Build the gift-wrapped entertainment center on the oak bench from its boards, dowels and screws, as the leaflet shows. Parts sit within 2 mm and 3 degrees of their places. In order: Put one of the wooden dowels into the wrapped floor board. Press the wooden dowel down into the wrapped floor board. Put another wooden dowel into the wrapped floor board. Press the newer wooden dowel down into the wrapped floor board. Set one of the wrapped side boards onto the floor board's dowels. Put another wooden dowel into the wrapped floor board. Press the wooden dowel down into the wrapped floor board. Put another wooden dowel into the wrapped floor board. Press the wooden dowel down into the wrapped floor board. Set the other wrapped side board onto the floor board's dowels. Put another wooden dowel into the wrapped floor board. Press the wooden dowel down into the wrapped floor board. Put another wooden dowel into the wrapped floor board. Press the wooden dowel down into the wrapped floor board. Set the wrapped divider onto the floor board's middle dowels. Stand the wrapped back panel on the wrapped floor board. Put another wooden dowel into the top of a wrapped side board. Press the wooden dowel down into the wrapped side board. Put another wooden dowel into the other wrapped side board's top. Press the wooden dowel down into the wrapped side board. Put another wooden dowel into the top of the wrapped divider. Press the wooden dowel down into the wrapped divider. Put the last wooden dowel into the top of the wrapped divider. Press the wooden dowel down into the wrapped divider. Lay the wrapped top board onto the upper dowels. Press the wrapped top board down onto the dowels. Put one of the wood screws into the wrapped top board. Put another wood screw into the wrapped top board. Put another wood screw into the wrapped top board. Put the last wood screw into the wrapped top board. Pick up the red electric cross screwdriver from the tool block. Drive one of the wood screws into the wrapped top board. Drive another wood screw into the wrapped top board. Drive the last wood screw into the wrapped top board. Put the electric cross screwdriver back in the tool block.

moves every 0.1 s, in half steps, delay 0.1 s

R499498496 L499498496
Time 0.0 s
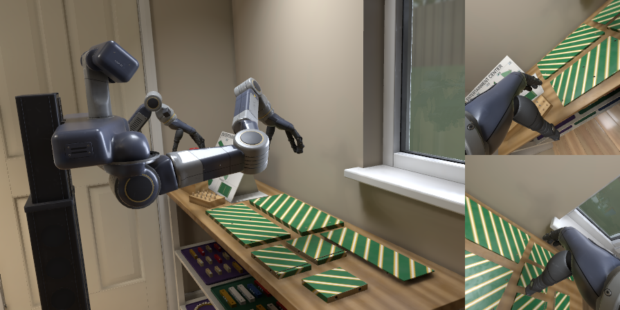C511 R537561593500600500594500534096t515488623i521606624m504606625r487607622l472604602e508544512 L452568649500600500406500466096t515512623i521394624m504394625r487393622l472396602e371569649

R499494496 L500494498
R498484499e499486502 L500484498e500486500
R498470499e500470502 L497468497e500470500
R497456497e500458502 L497456497e502460500
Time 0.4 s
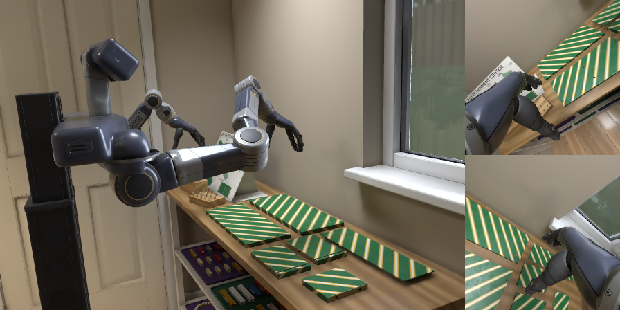C511 R537559593500600500594500534096t515488623i521606624m504606625r487607622l472604602e508543512 L452565649500600500406500466096t515512623i521394624m504394625r487393622l472396602e371568650

R499448496e499452502 L497448497e503452503
R500448498e497454505 L500448498e503452503
R500454498e499458502 L500452498e503456503
R499460496e500462500 L500460498e502462500
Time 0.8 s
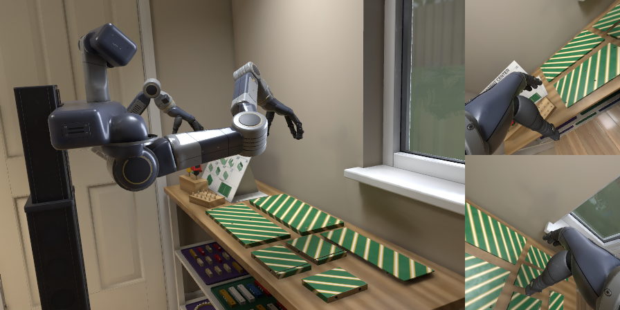C511 R537548593500600500594500534096t515488623i521606624m504606625r487607622l472604602e508533513 L452554649500600500406500466096t515512623i521394624m504394625r487393622l472396602e372558650

R499456496e500460500 L499458496e502460500
R497456497e500456500 L497456497e500456500
R497458497e500460500 L497458497e500460500
R499458496e500460502 L499458496e502460500
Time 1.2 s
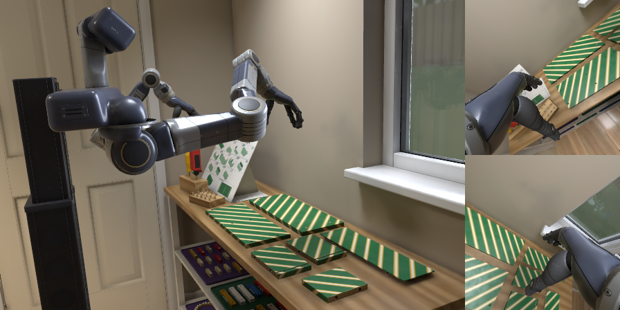C511 R537539593500600500594500534096t515488623i521606624m504606625r487607622l472604602e508524513 L452545649500600500406500466096t515512623i521394624m504394625r487393622l472396602e372548650

R500462498e500460500 L499460496e500462500
R500472498e502468500 L500472498e497470497
hold
L499496496
